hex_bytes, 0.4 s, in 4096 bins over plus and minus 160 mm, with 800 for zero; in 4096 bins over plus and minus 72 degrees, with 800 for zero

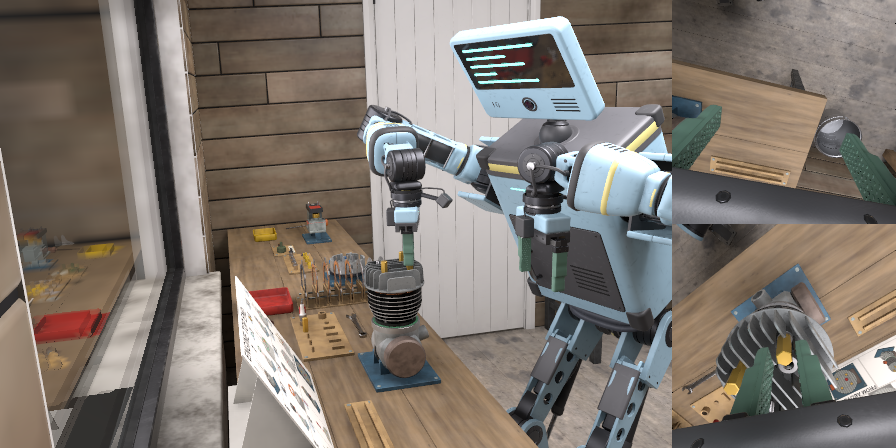R 141 392 1315, 1 100 0, -17 0 -98, 22. L 359 370 1089, 0 100 1, 19 1 -98, 110. Base. Camera 672, -1 23 97, 100 6 0

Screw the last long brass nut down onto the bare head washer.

6EB74062D80180275BCC0800800800800800800000800800800
